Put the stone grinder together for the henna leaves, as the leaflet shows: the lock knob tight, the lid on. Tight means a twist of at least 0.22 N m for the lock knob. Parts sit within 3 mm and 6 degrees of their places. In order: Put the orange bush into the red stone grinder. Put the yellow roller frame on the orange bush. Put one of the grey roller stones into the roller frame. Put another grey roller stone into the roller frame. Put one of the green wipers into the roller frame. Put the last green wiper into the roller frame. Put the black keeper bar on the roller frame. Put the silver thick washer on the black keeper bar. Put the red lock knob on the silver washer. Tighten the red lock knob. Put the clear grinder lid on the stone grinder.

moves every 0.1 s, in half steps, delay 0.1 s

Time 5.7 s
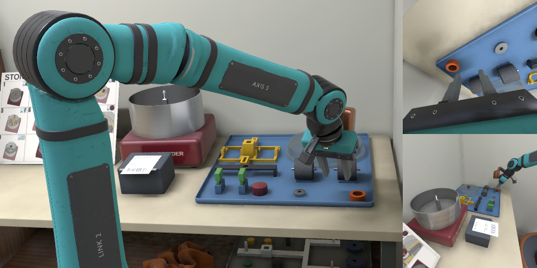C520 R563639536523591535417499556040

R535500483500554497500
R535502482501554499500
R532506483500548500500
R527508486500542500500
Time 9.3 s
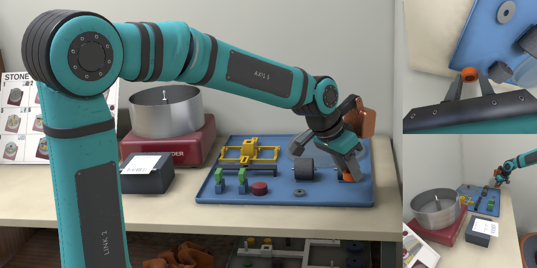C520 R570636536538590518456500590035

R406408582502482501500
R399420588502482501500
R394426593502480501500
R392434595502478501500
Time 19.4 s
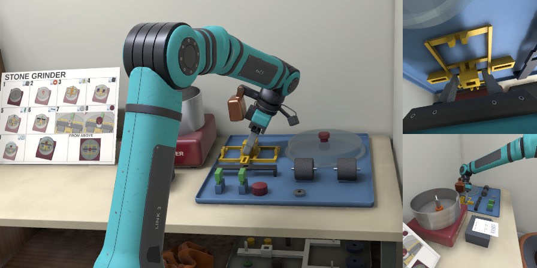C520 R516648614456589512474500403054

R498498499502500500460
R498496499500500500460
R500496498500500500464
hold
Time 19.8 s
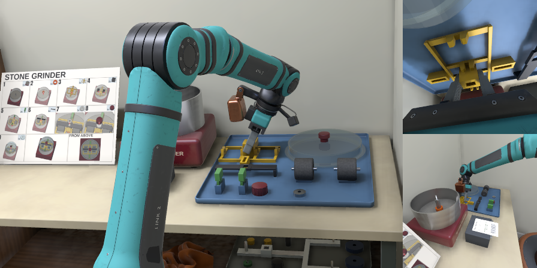C520 R516648614456589512474500403036

hold
hold
R498480499
R498464499
R497444497
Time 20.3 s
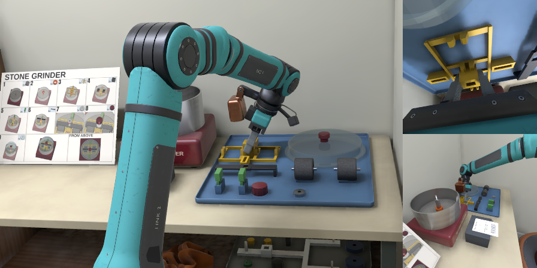C520 R516648614456589512474500403036

R497430497
R496408499
R492384502
R484364504500498500500
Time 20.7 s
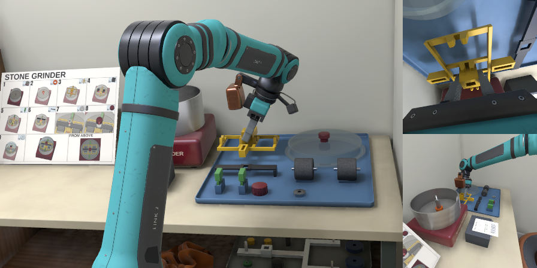C520 R516639614456589512474500403036

R475354506
R461352510500496500500
R448354515
R431360521
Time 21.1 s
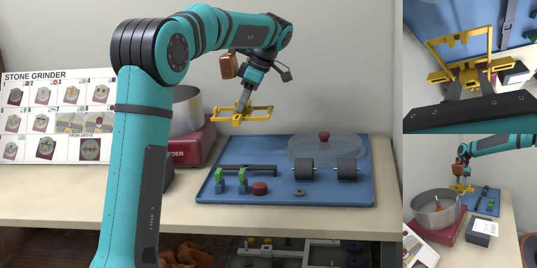C520 R513614615456589512475500403036

R418370526500498500500
R399388532500496502500
R384408539
R369434544500496502500
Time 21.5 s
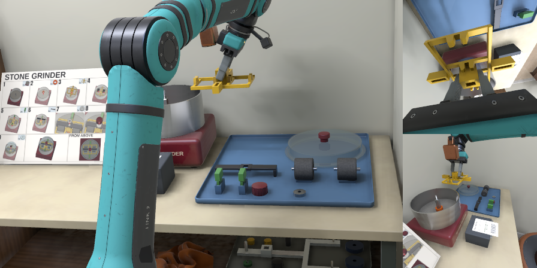C520 R502594619456589511476500403036

R361458547
R359488547
R364514545502498502500
R383540539
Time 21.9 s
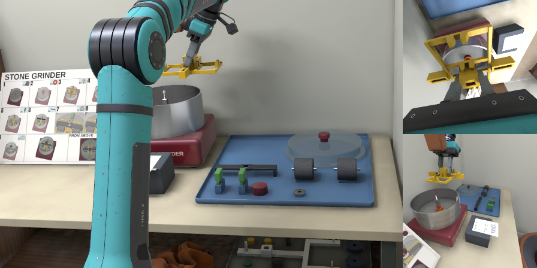C520 R477584628456589510478500402036

R406554530502498502500
R438558519
R467550509
R486532501
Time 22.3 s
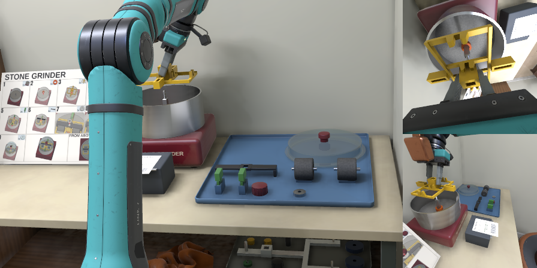C520 R460592634455589510479500402036

hold
hold
hold
hold
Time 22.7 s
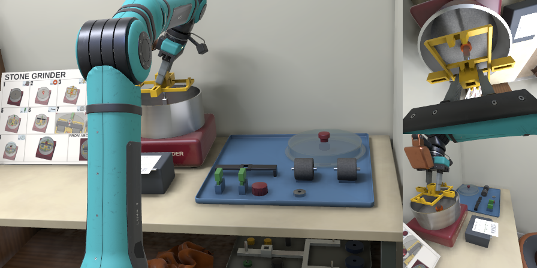C520 R458596634455589510479501402036

R498508498
R498518498
R498526498
R500526498500498498500
R500524498
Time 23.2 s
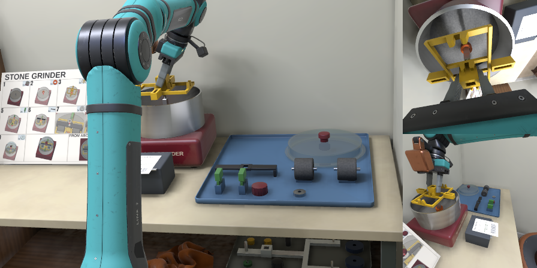C520 R458599634455589510479501402036

R500524498
R498520498500500500500
R497516496
R497516496
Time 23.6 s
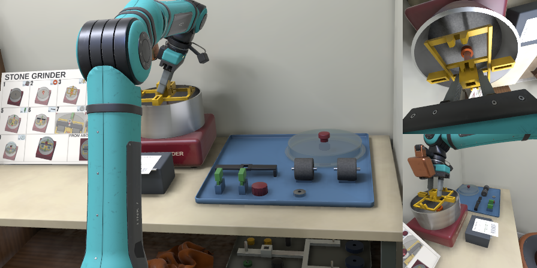C520 R458603634456589510480500402036

R499518496
R500526498
R500532498
R500536498
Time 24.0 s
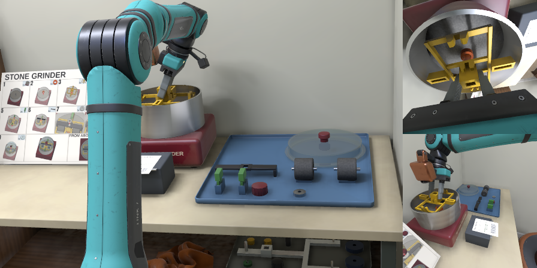C520 R458607634456589510480500402036

R500536498
R500530498
R498522498
R498514498
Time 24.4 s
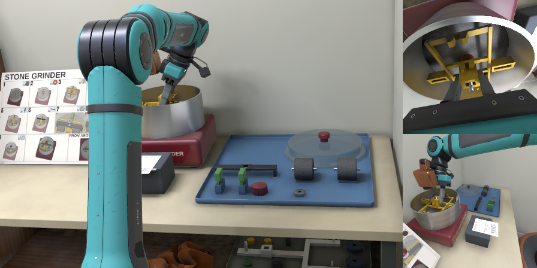C520 R459614634455589509480500402036

R498508498
hold
R500500498
hold
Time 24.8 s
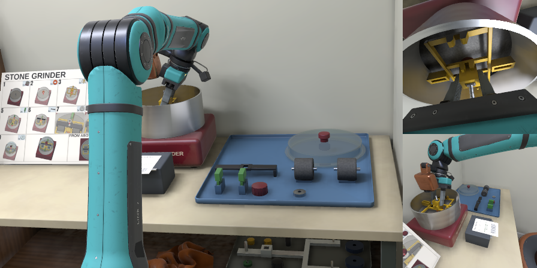C520 R458616634456589509480500402036

hold
R500498498500500500510
R500498498500500500507
hold
hold
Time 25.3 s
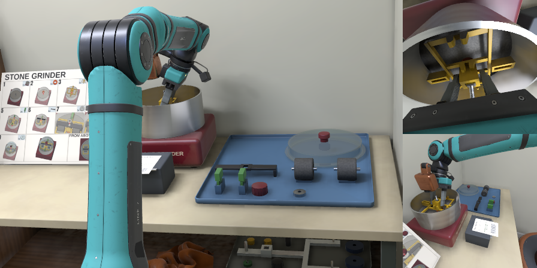C520 R459616634455589509480500402043

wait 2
R497478496
R497456496
R501432496
R506422491500502500500
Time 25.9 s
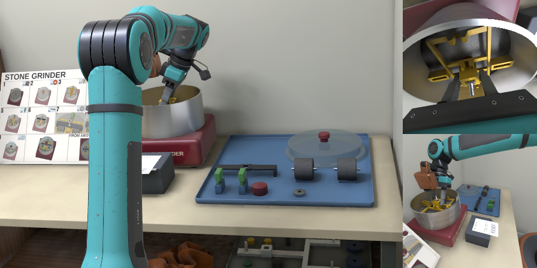C520 R458614634455589510480500402043

R523426481500514500500
R539436470500530498500
R560452457500550498500
R573466448499562498500
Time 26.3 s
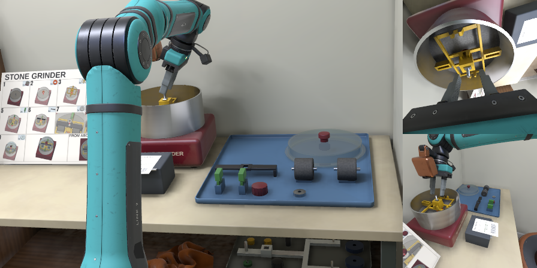C520 R462602632456589512473500404043

R581482440499570498500
R583492442498574496531
R580500443498576497500
R578504447498576497500
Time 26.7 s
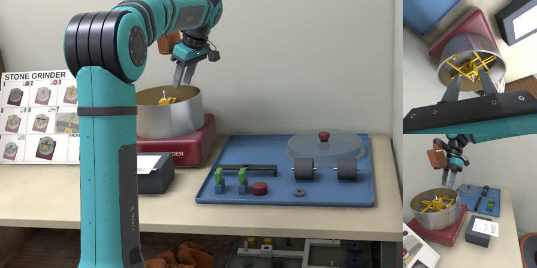C520 R475598623465590527439500421045

R575508448497576497500
R572510448498576496500
R572512450498576496500
R569514450497576496500
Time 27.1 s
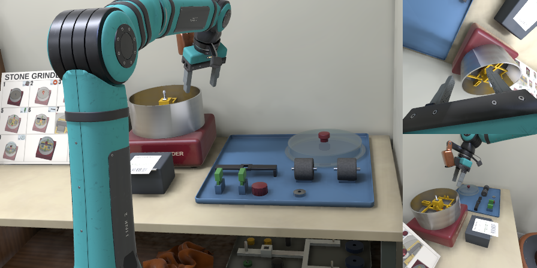C520 R488599615480590538410499455074

R568516451497576497500
R566516451497576497500
R566518449496576497500
R565520450496576498500
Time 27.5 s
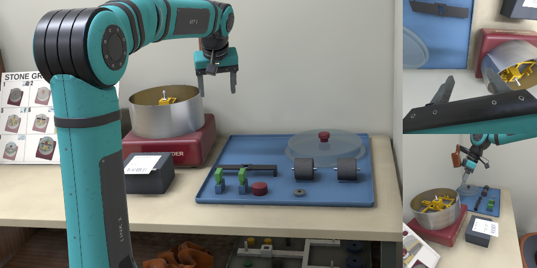C520 R500602606499591541400499499074

R564520449498576498500
R565522448498576498500
R565522448498576501500
R564524447496576502500
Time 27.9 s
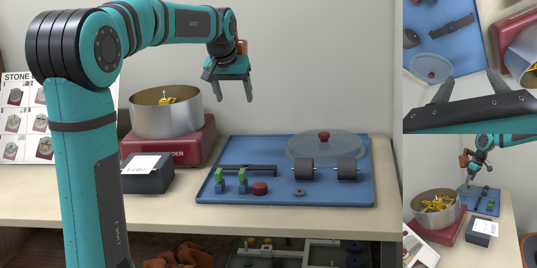C520 R511606598516592536409500542074

R564526446496576500500
R564526445496576501500
R564528443497576500500
R565532442497576500500
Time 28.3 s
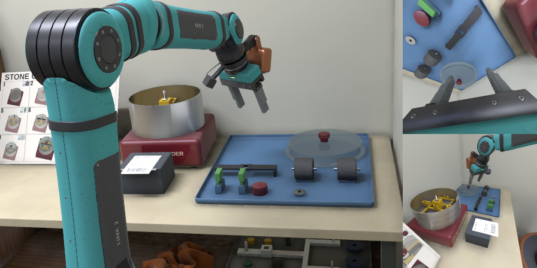C520 R522611589528593524436499577074

R565536440497576501500
R566540439497576501500
R570546435497576501500
R571550434498576501500
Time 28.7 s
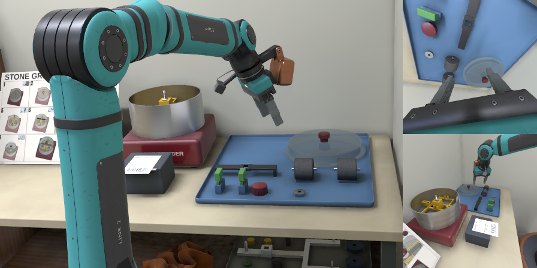C520 R534617580534593509476499597074

R568558437498570502500
R558560444498558502500
R543558459500538500500
R528550473
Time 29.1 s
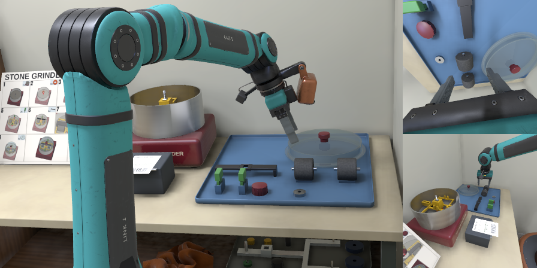C520 R545626569534594495517500599074

R513534485
hold
hold
hold
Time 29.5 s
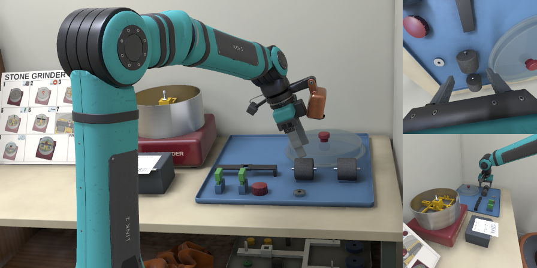C520 R549633566533594492525500597074

hold
R500516498498502500500
R500534498
R500550498
R500552498
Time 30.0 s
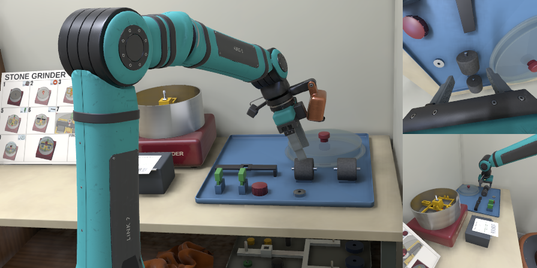C520 R549636566533594491525500597074

R500546498
R500538498
R500524498
R500512498
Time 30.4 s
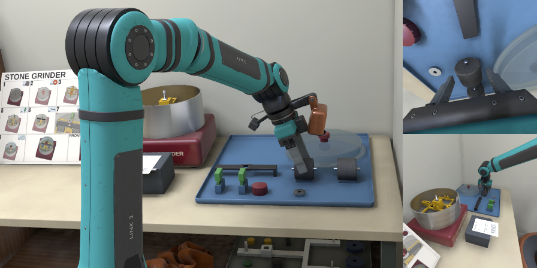C520 R549645566533594491526501597074

hold
R498500499
hold
R498498499500500500460
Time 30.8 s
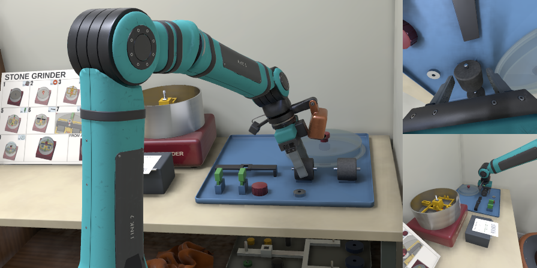C520 R549647566533594491526501597074

R500496498500500500460
R500496498500500500460
R500496498500500500490
R500496498500500500490
R500496498500500500490
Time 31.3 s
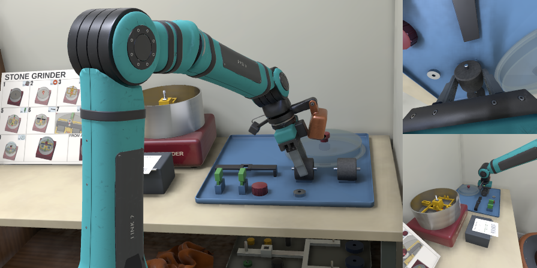C520 R549647566533594490526501597055

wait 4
R498480499
R496460499502498500500
R487432505502494500500
R477414514500484500500
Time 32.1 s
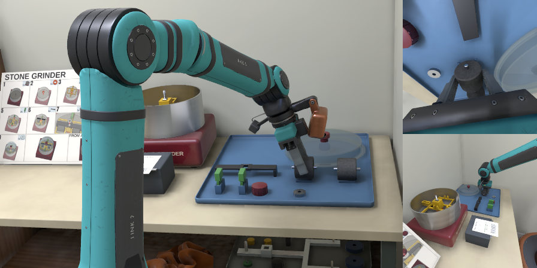C520 R549645566533594490526501597055

R456400531500466500500
R440398546500448500500
R428402554502434500500
R422412558502428500500
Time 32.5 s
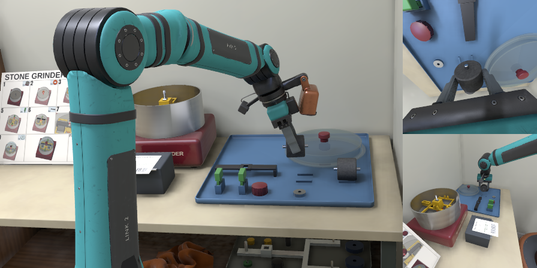C520 R543630571534594496509501600055

R423422558500426500500
R424430559500426500500
R424438558502426500500
R425442556502426501500
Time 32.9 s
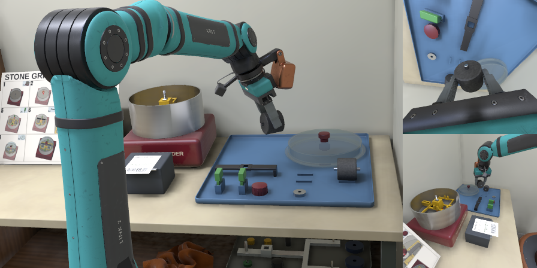C520 R531616581533594510467501594055

R425446553502426501500
R425450552502426501500
R426452551502426501500
R424456551501424501500
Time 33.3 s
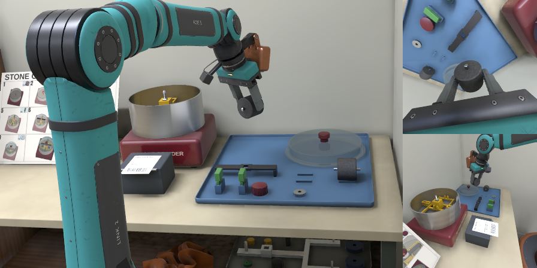C520 R518608590525594523431501572055

R425456550501424502500
R425460550501424502500
R425460551503426501500
R424462549503426501500
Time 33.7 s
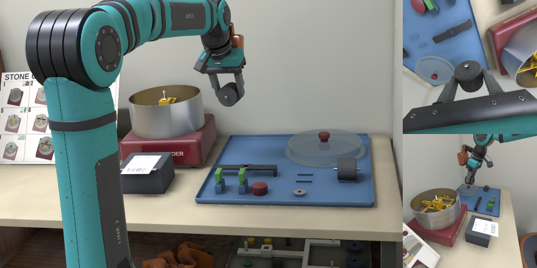C520 R506601599513594531406501535055

R422464550502426501500
R420466549500426500500
R421468550500426500500
R419470549500424502500
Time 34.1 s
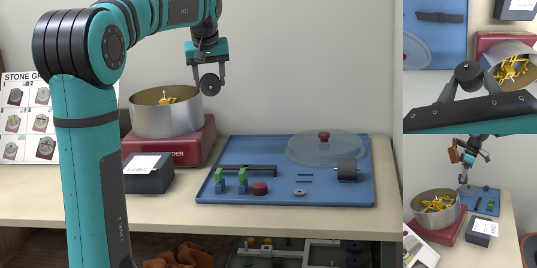C520 R493595608498594534400501493055

R417472549500424502500
R415474551501424503500
R413478553501426503500
R409480556501426503500
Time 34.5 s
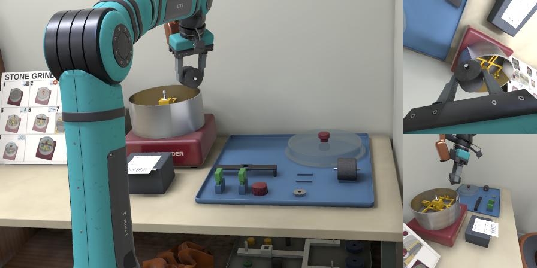C520 R479591616484594530413501451055

R404488558499426502500
R403496560500426500500
R401510560501430502500
R408524556501434502500
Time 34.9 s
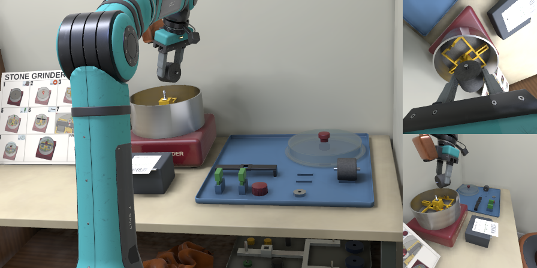C520 R463589626472594520442500419055

R421544548499444503500
R440560537499456503500
R463562521499474503500
R480554509500488500500
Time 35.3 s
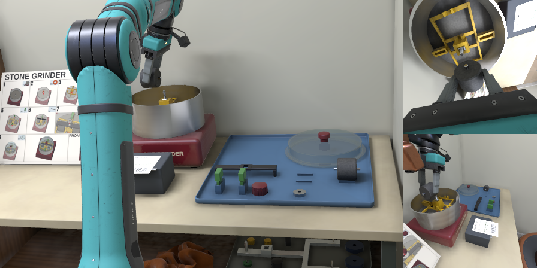C520 R450595635467594509473500404055

R490532502
R496514499
hold
hold
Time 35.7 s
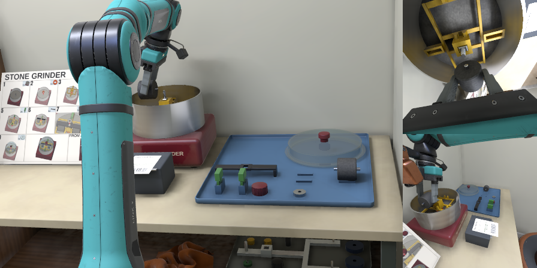C520 R447603637466594507478500402055

hold
R500506498
R500516498
R500524498
R500522498
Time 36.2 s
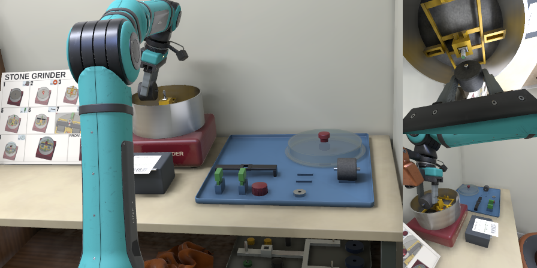C520 R447604637466594507478500402055

R500518498
R500514498
R500516498
R499518496
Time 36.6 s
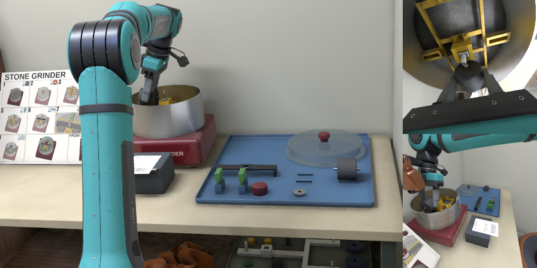C520 R447608637466594507478500402055

R499524496
R499528496
R498530498
R498528498
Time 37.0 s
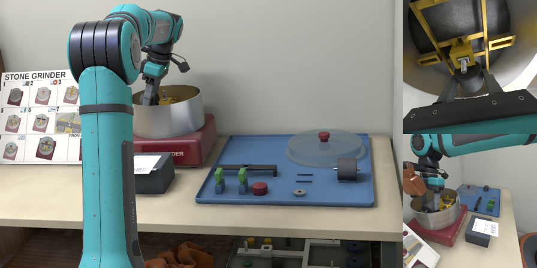C520 R447613637466594507478500402055

R498518498
R500510498
R500506498
R500504498
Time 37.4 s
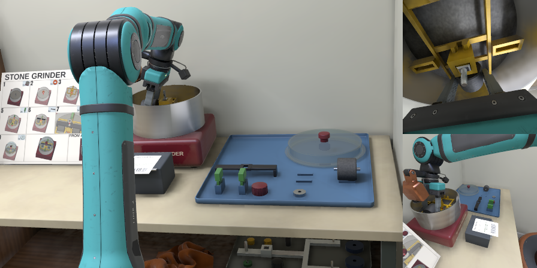C520 R447618637466594507478500402055

hold
hold
hold
R499498496502498500510
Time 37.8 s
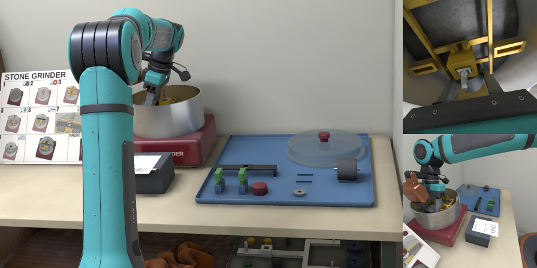C520 R447619637466594507478500402055

R499498496502498500508
hold
R498498498
hold
hold
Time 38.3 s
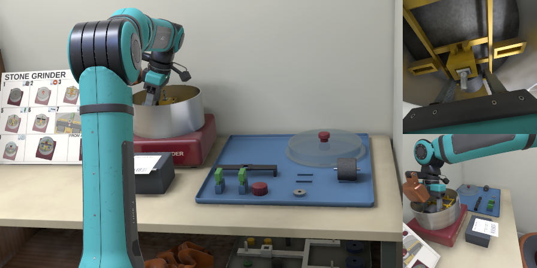C520 R447619637466594508479500402063

R500478498
R500456498
R500434498
R503424495500502500500
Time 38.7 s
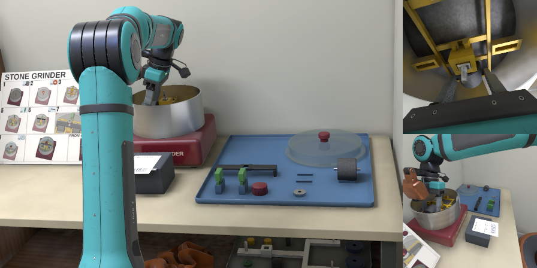C520 R447615637466594508479500402063

R516424487500506500500
R536430476500514502500
R563440460500530502500
R588450447500546502511
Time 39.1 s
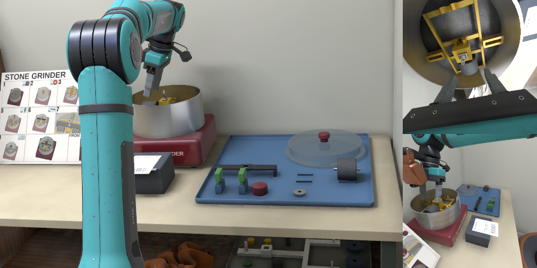C520 R451603635466594509474500403063

R605464437501560502500
R610476435501568502500
R609486436501572502500
R606492439503574501500
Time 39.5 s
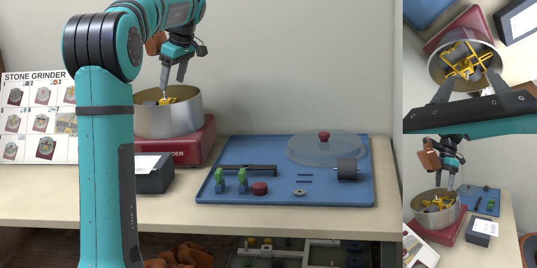C520 R469597625470593521443500418074

R603498440502574499500
R599502442501574499500
R596504445503574500500
R595506446503574499500
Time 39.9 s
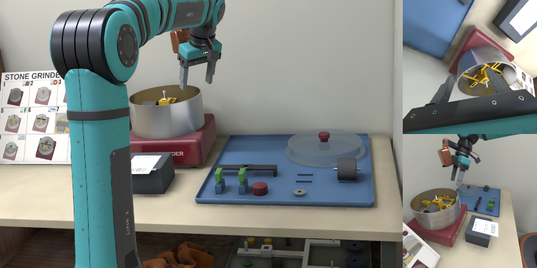C520 R486597615481593532414500450074

R592508447503574499500
R591508446503574499500
R589510448502574499500
R590512448502574498500
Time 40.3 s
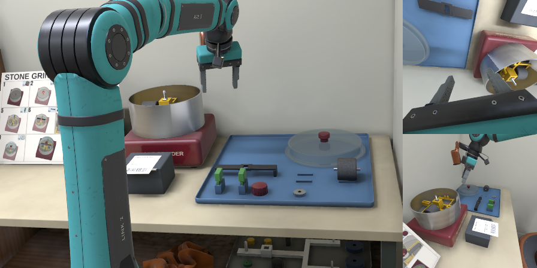C520 R502599606496592539400499491074

R589514447502574498500
R589516445502574498500
R588516443501574496500
R588518444501574496500
